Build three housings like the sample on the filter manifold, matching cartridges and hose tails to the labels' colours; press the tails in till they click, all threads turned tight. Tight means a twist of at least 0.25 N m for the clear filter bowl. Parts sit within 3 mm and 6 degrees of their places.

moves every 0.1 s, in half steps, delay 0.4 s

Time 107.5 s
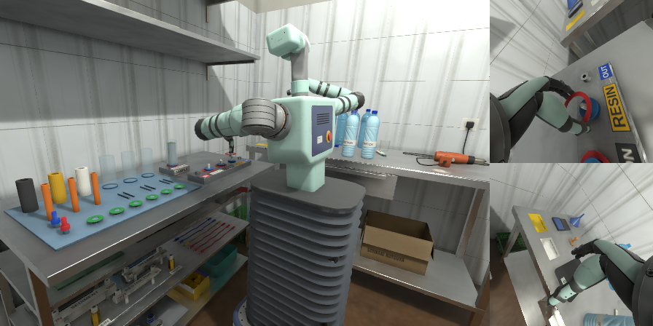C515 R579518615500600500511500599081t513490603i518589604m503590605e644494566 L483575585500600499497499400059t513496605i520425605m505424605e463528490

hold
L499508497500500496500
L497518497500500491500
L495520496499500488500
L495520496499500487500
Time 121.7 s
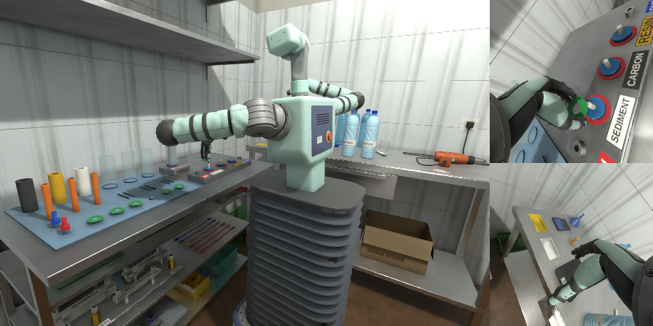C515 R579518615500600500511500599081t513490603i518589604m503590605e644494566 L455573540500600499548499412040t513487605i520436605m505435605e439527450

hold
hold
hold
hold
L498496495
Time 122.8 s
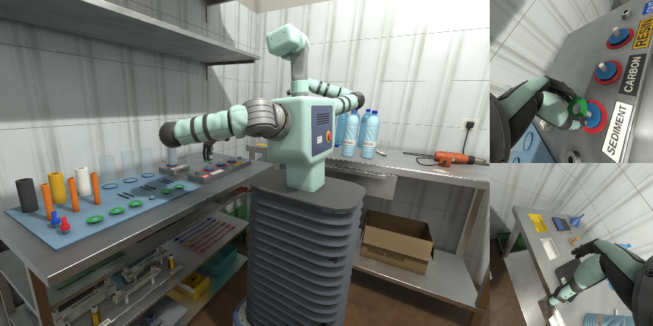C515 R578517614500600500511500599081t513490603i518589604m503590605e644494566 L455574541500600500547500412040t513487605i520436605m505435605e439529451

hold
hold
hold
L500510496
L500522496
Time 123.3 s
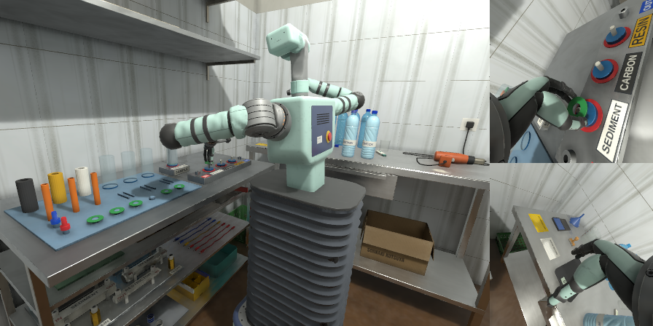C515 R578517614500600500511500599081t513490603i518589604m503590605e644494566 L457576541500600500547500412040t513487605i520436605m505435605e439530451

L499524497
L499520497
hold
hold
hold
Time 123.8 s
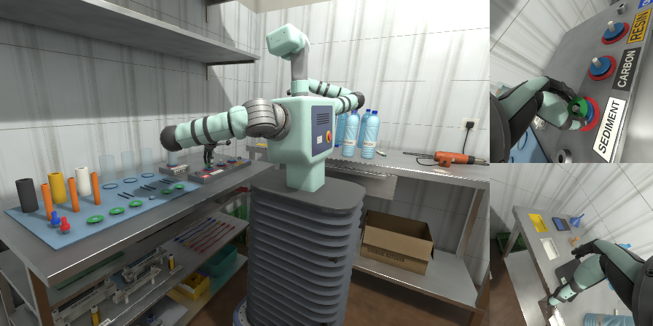C515 R578517614500600500511500599081t513490603i518589604m503590605e644494566 L456581541500600500547500412040t513487605i520436605m505435605e440533450

L501498498t500498500i500501500m500501500
L501498498500502500500t500501500i500501500m500501500
L501498498500500500500i500499500m500499500
Lt500502500i500498500m500498500
Lt500502500i500497500m500497500
L502492496500502500500t500503500i500496500m500497500
L502476496t500504500i500495500m500496500
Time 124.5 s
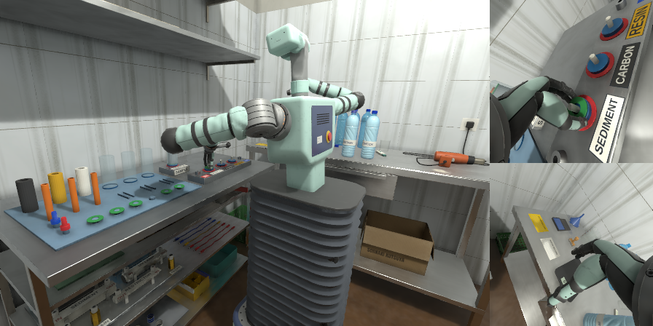C515 R579517614500600500511500599081t513490603i518589604m503590605e644494566 L457582541500600500547500412041t513488605i520436605m505434606e440534450

L500460496t500503500
L496456489
L493458482500498500500
L482472461500496500500
L472488440500494500500
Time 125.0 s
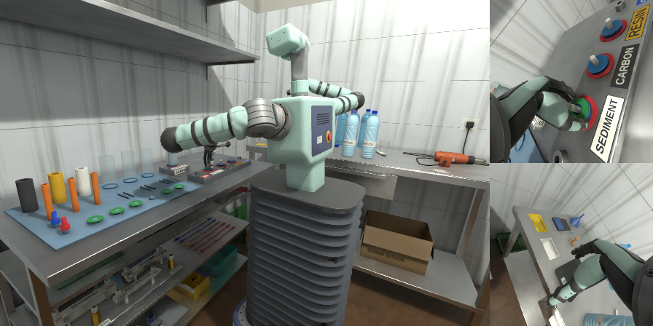C515 R578517614500600500511500599081t513490603i518589604m503590605e644494566 L457579541500600500547500412049t513492605i520430605m505430606e440531450

L463502420500492500500
L458512407500490500500e495486408
L455516404500490500500
L455516404500490500500
L455518404498490499500
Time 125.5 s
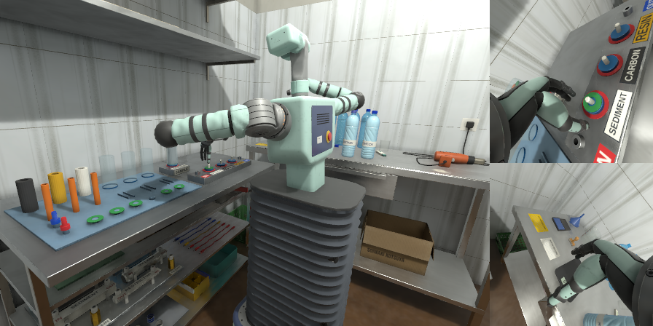C515 R579518615500600500511500599081t513490603i518589604m503590605e644494566 L452573531500600500550500413051t513493605i520429605m505429606e437527437

L456518406498492499500
L460520412500492500500
L462522422499492502500
L474524445499494502500
L488524468500496500500
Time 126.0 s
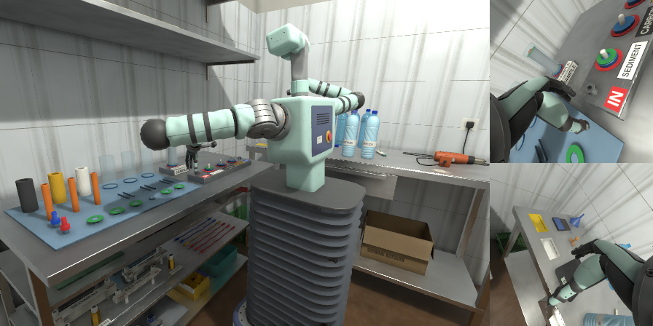C515 R578517614500600500511500599081t513490603i518589604m503590605e644494566 L439578505500600500558500418051t513493605i520429605m505429606e440522410

L495514487
hold
hold
hold
hold
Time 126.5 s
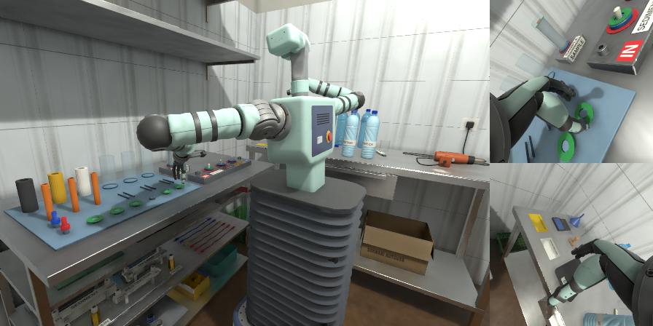C515 R578517614500600500511500599081t513490603i518589604m503590605e644494566 L432584490500600500562500421051t513493605i520429605m505429606e444520399

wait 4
L502510501t500499500
L502522501
L501522498
L501518498
L501508498
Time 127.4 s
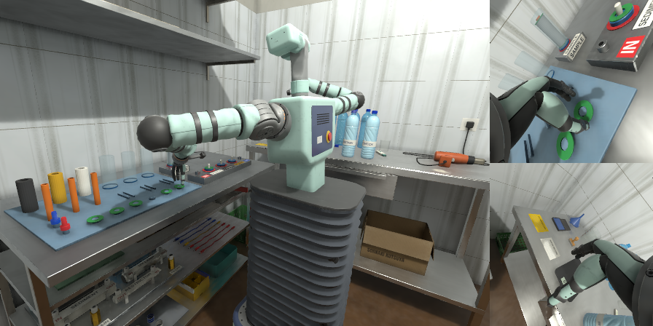C515 R578517614500600500511500599081t513490603i518589604m503590605e644494566 L432585490500600500562500422051t513493605i520429605m505429606e444521400

hold
hold
Lt500495500i500505500m500505500
L501498498
Li500505500m500505500
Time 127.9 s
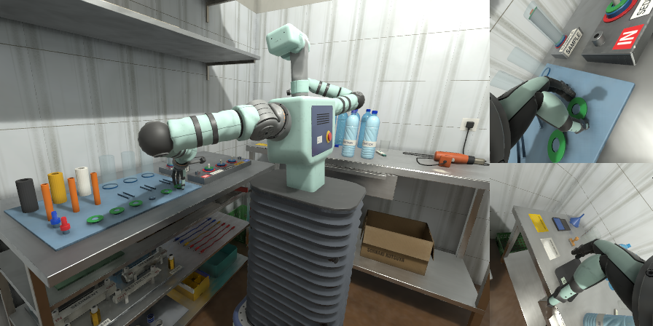C515 R578517614500600500511500599081t513490603i518589604m503590605e644494566 L432590490500600500562500422050t513492605i520429605m505429606e445524400

Lt500496500i500505500m500506500
Lt500496500
Lt500498500i500501500m500501500
Lt500496499m500501499
Lt500494499i500502500m500502499
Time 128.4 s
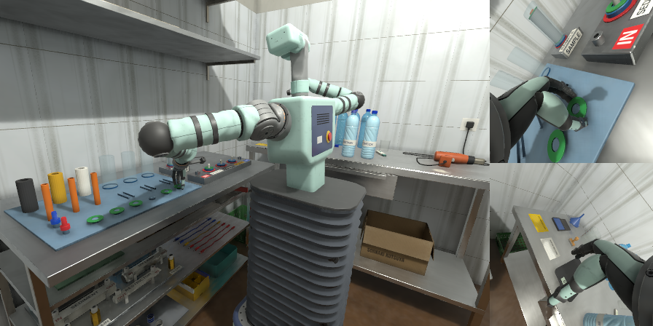C515 R578517614500600500511500599081t513490603i518589604m503590605e644494566 L432590490500600500562500422041t513488605i520435605m505434606e445524400

hold
hold
L501488498
L503476499
L502468501
L503466503
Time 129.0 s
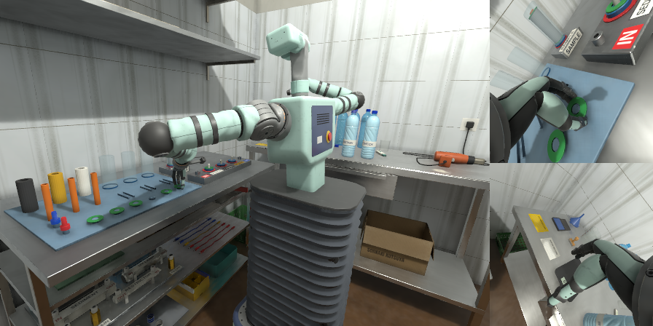C515 R578517614500600500511500599081t513490603i518589604m503590605e644494566 L432590490500600500562500422039t513487604i520435606m505435605e445524400

L512468518500502500500
L521470536500506500500
L532474558500508500500
L541474577500510500500e475514572
L545476586500512500500
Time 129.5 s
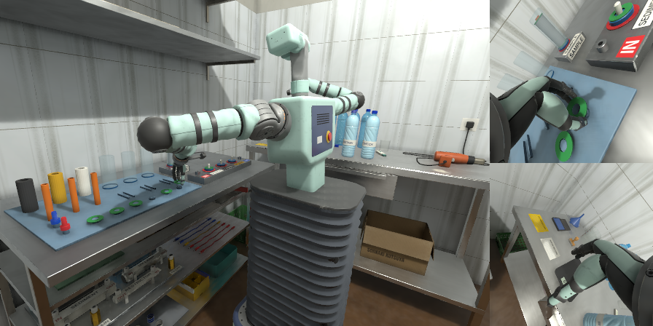C515 R578517614500600500511500599081t513490603i518589604m503590605e644494566 L432583491500600500562500421039t513487604i520435606m505435605e444521401

L549476587500512500500
L550476585500512500500
L548476584500512500500
L547478586503512499500
L547482586503512499500
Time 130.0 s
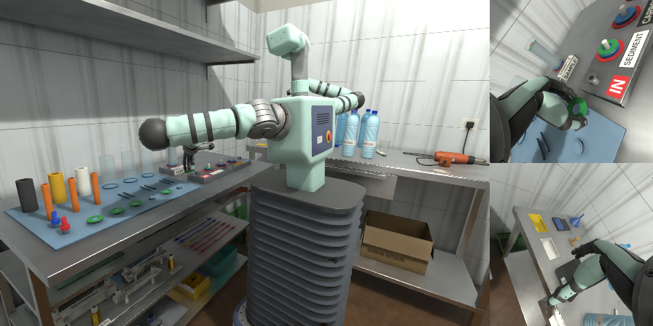C515 R578517614500600500511500599081t513490603i518589604m503590605e644494566 L442577510500600500554500416039t513487604i521435606m505435605e438525420

L547486586502512501500
L549490587502512501500
L549492587502514501500
L548494584501514498500
L542498578503510499500
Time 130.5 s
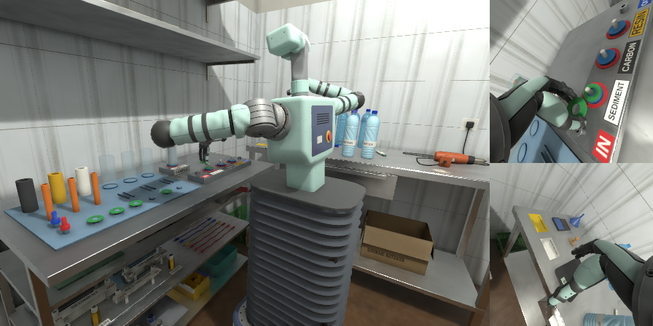C515 R578517614500600500511500599081t513490603i518589604m503590605e644494566 L455572535500600499544499410039t513487604i521435606m505435605e438527447

L536502566502508501500
L526510544502508501500
L514514523
L503510508
hold
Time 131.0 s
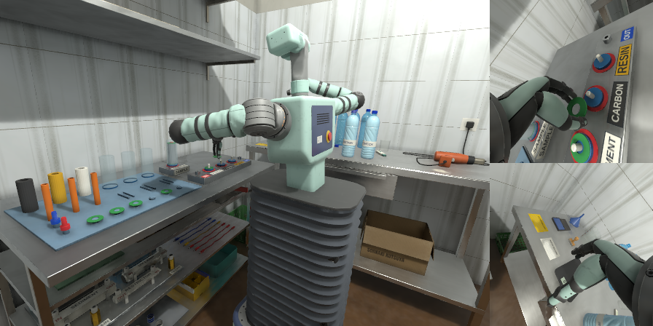C515 R579518615500600500511500599081t513490603i518589604m503590605e644494566 L468572558500600499534499406039t513487604i521435606m505435605e446528469

hold
hold
hold
hold
hold
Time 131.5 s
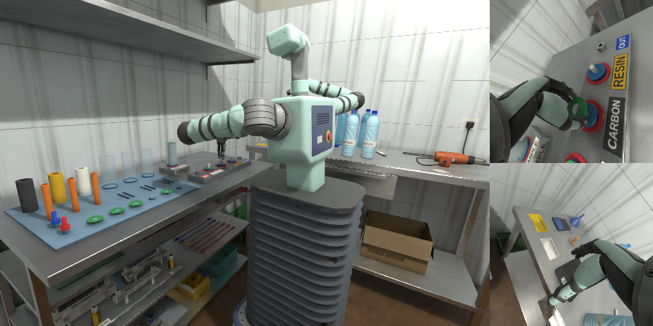C515 R578517614500600500511500599081t513490603i518589604m503590605e644494566 L470574563500600500532500405039t513487604i521435606m505435605e448530472

L500496496
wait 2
Lt501496500i499503499
hold
L500504496503500499500
L500514496503500497500
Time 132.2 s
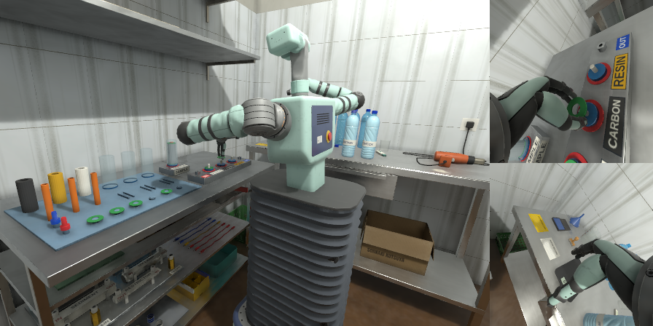C515 R578517614500600500511500599081t513490603i518589604m503590605e644494566 L470574563500600500532500405039t513487604i521435606m505435605e448530472

L500522496504500495500
L500524496
L499522497
L501520498
L502512496
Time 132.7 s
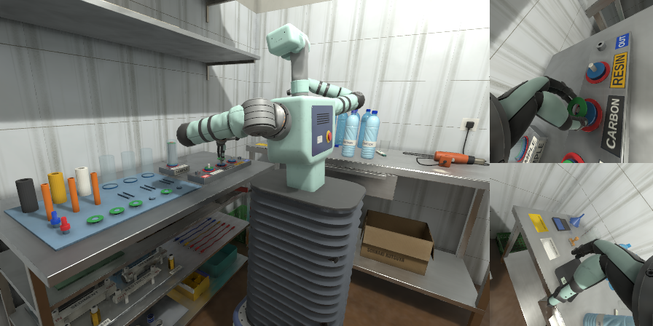C515 R578517614500600500511500599081t513490603i518589604m503590605e644494566 L470577563502600502532501405039t513487605i520436605m505435605e448533471

hold
hold
hold
L501498498t500498500i500501500m500501500
L501498498500502500500t500501500i500501500m500501500
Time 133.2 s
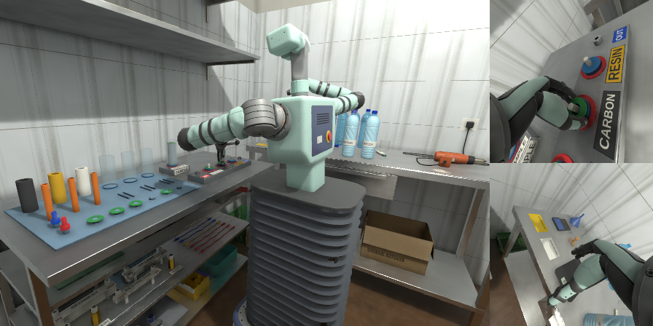C515 R579517614500600500511500599081t513490603i518589604m503590605e644494566 L470582563502600502532502405039t513487605i520436605m505435605e449535470

Li500499500m500499500
L499498497502500501500t500502500i500498500m500498500
Lt500502500i500497500m500497500
L502494496500500500500t500503500i500497500m500496500
L502478496t500504500i500495500m500495500
L500462496t500503500
L497458492t500501500e489470500
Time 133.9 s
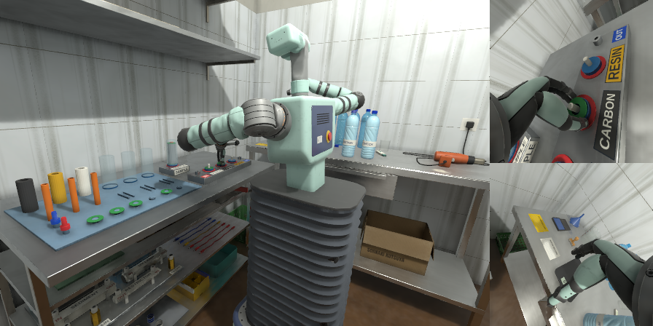C515 R578517614500600500511500599081t513490603i518589604m503590605e644494566 L470582563502600503531502405043t513489605i520434605m505434605e449536470

L492462483500498500500
L479470463500494500500
L467478442500492500500
L458488422498490499500
L451496413498488499500
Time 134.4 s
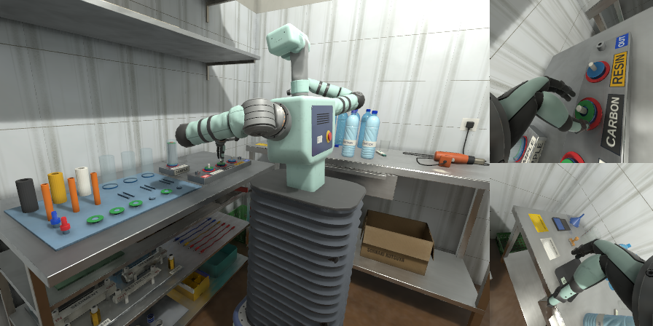C515 R579518615500600500511500599081t513490603i518589604m503590605e644494566 L469575561502600503532502405051t513493605i520429605m505429605e446530469

L448500409497486501500
L448500409497486501500
L451502408498486499500
L451504407498486499500
L451508407497488501500
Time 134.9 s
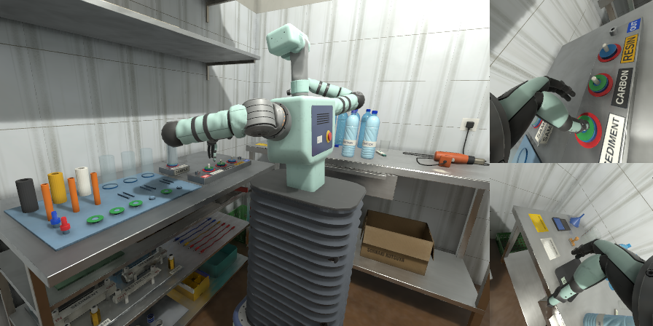C515 R578517614500600500511500599081t513490603i518589604m503590605e644494566 L457572541501600502541502409051t513492605i520429605m505429605e439528449

L453512407497488501500
L455512408498486499500
L455512408498486499500
L455512408499488502500
L453512407499488502500
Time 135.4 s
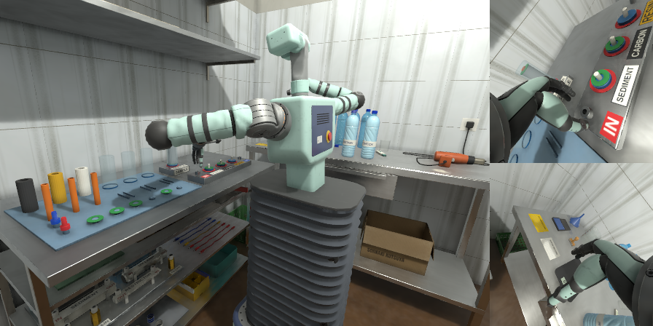C515 R578517614500600500511500599081t513490603i518589604m503590605e644494566 L444574517501600501552501415051t513492605i520429605m505429605e437525423

L455510408497488501500
L456512411497488501500
L457514418498488499500
L462518427500488500500
L475522448499492502500
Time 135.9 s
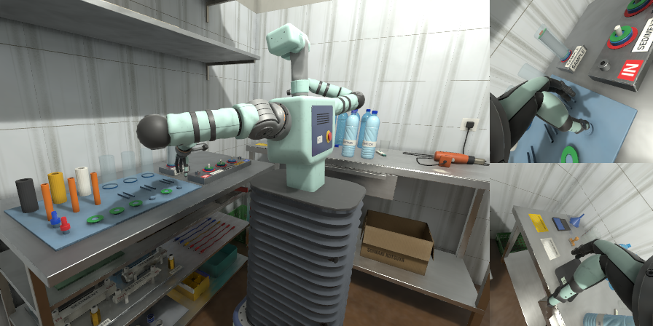C515 R578517614500600500511500599081t513490603i518589604m503590605e644494566 L431578491500600501562500422051t513492605i520429605m505429605e444518400

L487522470
L494512489
Le498498505
hold
hold
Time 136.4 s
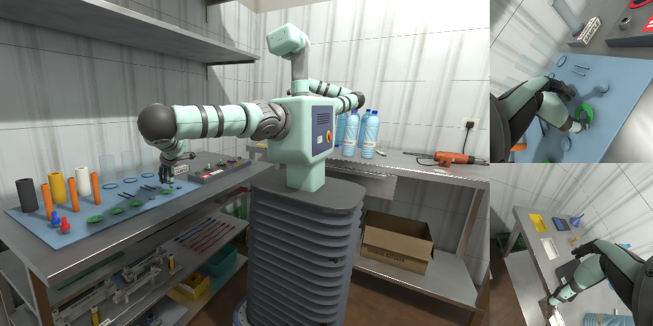C515 R578517614500600500511500599081t513490603i518589604m503590605e644494566 L423584475500600500568500427051t513492605i520429605m505429605e450513389

hold
hold
L503498499
L504498500500498500500
hold
L500496500500500500500
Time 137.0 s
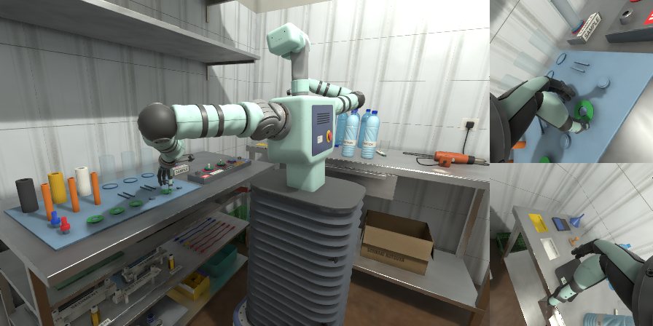C515 R578517614500600500511500599081t513490603i518589604m503590605e644494566 L423585475500600500568500427051t513492605i520429605m505429605e450513390

hold
hold
L501510498m500501500
L501522498
L501522498
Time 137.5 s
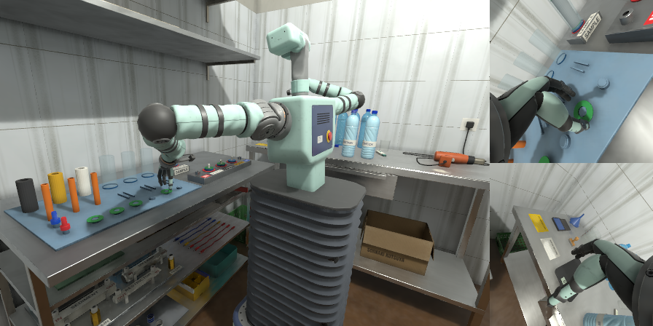C515 R578517614500600500511500599081t513490603i518589604m503590605e644494566 L423585475500600500569500427051t513492605i520429605m505429605e450513390

L501516498
L501508498
hold
hold
hold
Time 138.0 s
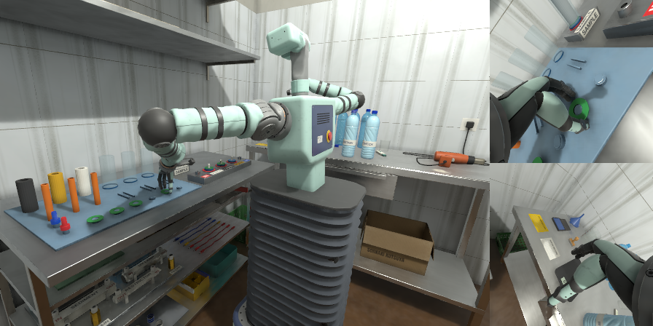C515 R578517614500600500511500599081t513490603i518589604m503590605e644494566 L423589475500600500569500427051t513492605i520429605m505429605e449516390

Lt500495500i500505500m500505500
hold
Li500505500m500505500
Lt499496500i500505500m500505500
Lt499496500m500501500
Lt500497499i500501500m500502499
hold
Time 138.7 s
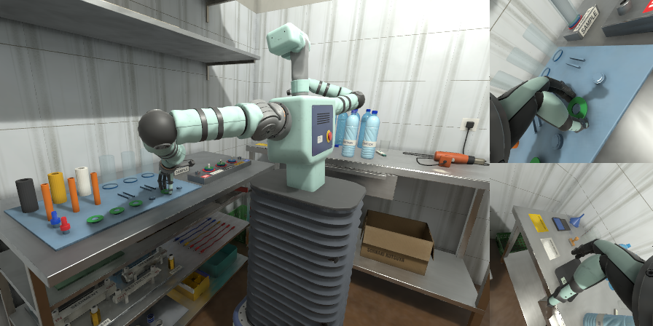C515 R578517614500600500511500599081t513490603i518589604m503590605e644494566 L423590475500600500569500427043t513489605i520433605m505433606e449516390

Lt501495499i500501500m500504499
Li500502500
Lt500496500
hold
L503492499
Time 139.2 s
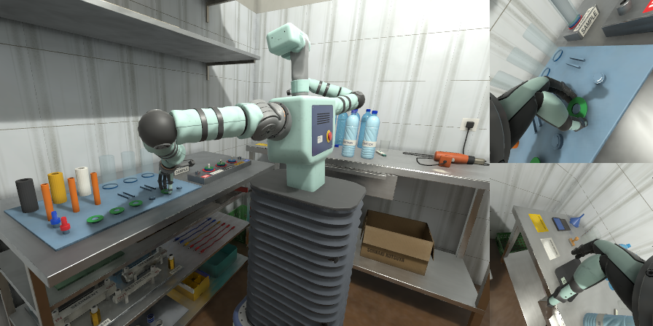C515 R578517614500600500511500599081t513490603i518589604m503590605e644494566 L423590475500600500569500427040t513488604i520436605m505435605e449516390

L503480499
L502472501
L501466503
L509466515500502500500
L520470535500504500500
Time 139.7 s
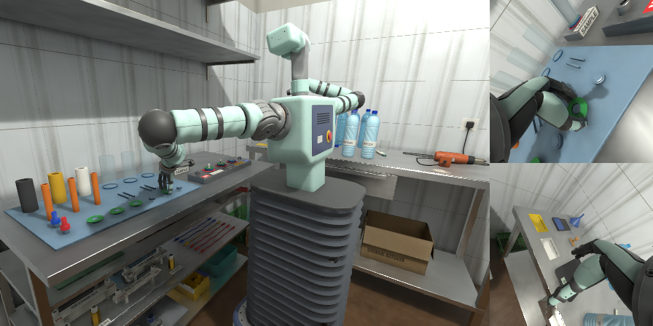C515 R578517614500600500511500599081t513490603i518589604m503590605e644494566 L423589475500600500569500427040t513488604i520436605m505436605e450515390

L532476558500506500500
L543478580500510500500
L549480592500510500500
L550480594503510499500e466532581
L550482594503510499500
